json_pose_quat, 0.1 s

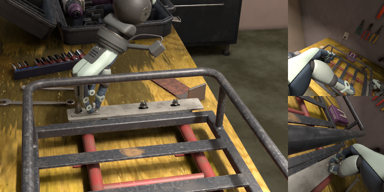R 671 -195 987, 0 0 -100, 100 3 0, 0, tips 9 31 105, 17 50 106, 6 37 58, -8 34 53. L 517 159 1351, 33 -78 -53, -86 -48 17, 81, tips 13 10 103, 18 -89 104, 3 -89 105, -11 -90 102. Camera 1046 505 1470, -50 -71 -50, -83 56 2
{"right": {"position": [0.671, -0.195, 0.987], "rotation": [0.001, 0.697, 0.717, -0.001], "gripper": 0.000, "thumb": [0.009, 0.031, 0.105], "index": [0.017, 0.050, 0.106], "middle": [0.006, 0.037, 0.058], "ring": [-0.008, 0.034, 0.053]}, "left": {"position": [0.517, 0.159, 1.351], "rotation": [0.309, 0.772, -0.408, 0.376], "gripper": 0.081, "thumb": [0.013, 0.010, 0.103], "index": [0.018, -0.089, 0.104], "middle": [0.003, -0.089, 0.105], "ring": [-0.011, -0.090, 0.102]}}

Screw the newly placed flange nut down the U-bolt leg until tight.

{"right": {"position": [0.670, -0.195, 0.987], "thumb": [0.016, 0.042, 0.101], "index": [0.015, 0.040, 0.102], "middle": [0.006, 0.037, 0.059], "ring": [-0.008, 0.034, 0.052]}, "left": {"rotation": [0.308, 0.772, -0.409, 0.376]}}
